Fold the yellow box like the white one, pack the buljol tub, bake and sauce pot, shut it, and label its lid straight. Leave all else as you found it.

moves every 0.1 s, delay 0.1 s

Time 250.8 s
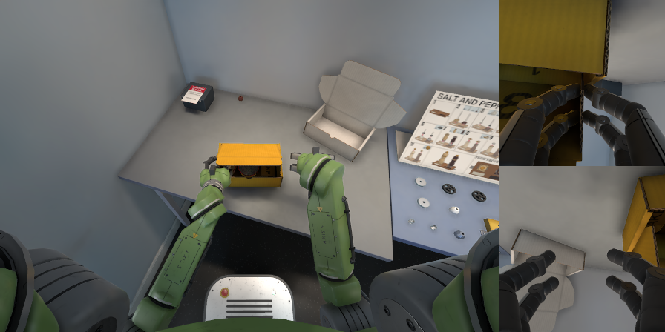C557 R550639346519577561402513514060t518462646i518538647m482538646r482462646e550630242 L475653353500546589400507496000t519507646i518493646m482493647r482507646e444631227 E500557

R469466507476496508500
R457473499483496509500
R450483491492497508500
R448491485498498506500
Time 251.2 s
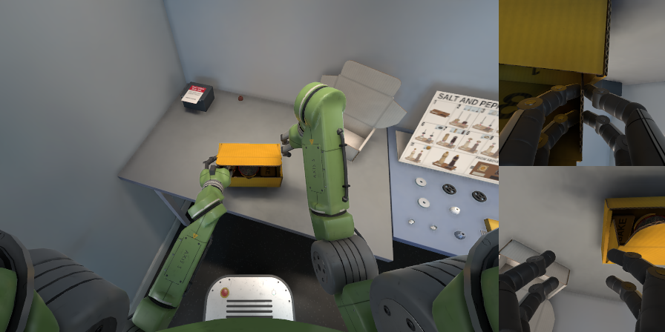C557 R538627348509595531400508503060t518462646i518538647m482538646r482462646e545610266 L475653352500546589400507496000t519507646i518493646m482493647r482507646e443631226 E500557

R450494480501499505500
R453496475502499504500
R458497470503499502500
R468503474503499501500
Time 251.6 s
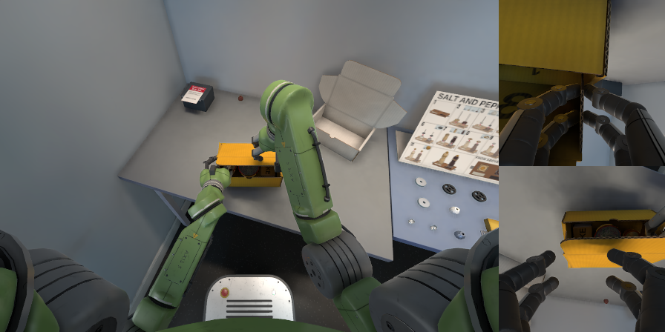C557 R516624340501595531400501501060t518462646i518538647m482538646r482462646e541609264 L475653353500546589400507496000t519507646i518493646m482493647r482507646e444631227 E500557

R481512485502500501500
R491518496
R497517502e501509497
R500512504
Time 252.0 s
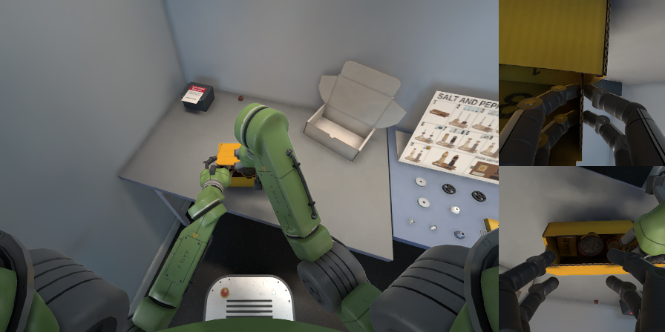C557 R506628334501594534400500501060t518462646i518538647m482538646r482462646e540614260 L475653353500546589400507496000t519507646i518493646m482493647r482507646e444631227 E500557

hold
R500500499501500500500
R500499499
hold
